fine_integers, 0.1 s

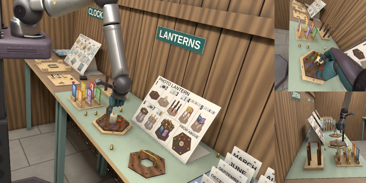R 405 -203 123, -10 14 -99, 54 84 6, 21, tips 15 22 124, 15 72 125, 6 43 73, -9 40 65, -21 39 59. Base. Camera -48 -1111 646, 51 78 -37, 86 -48 16
40476,-20332,12297,-8317,-28822,-1577,2068,1474,2184,12412,1508,7171,12525,635,4333,7293,-948,4002,6488,-2093,3856,5908,0,0,0

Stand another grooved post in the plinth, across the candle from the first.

40423,-20290,13626,-8317,-28823,-1578,2017,1455,2153,12394,1507,7106,12525,632,4330,7375,-949,4005,6580,-2065,3859,5910,9,-15,1
